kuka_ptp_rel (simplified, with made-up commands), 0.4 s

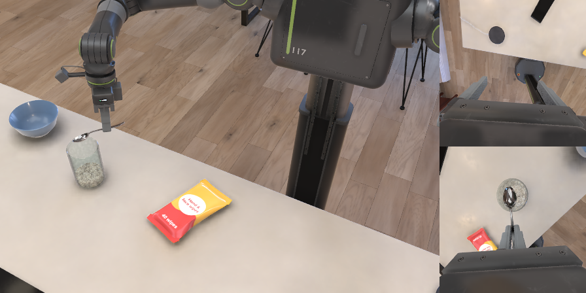R joints -1 74 115 -107 87 76, 402 -471 179, 14 2 -99, -79 -60 -13, 6. L joints 2 145 137 -45 55 -148, 311 319 383, 0 0 -100, 0 -100 0, 110. Torso joints 869. Camera 1096 121 965, -66 -27 -70, -39 92 1

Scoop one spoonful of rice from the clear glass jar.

R: PTP_REL {A1 2.02, A2 -1.45, A3 -1.80, A4 1.28, A5 2.94, A6 0.39}
R: GRIP(3.8)
L: PTP_REL {A1 -0.07, A2 0.08, A3 -0.04, A4 0.06, A5 -0.06, A6 -0.08}
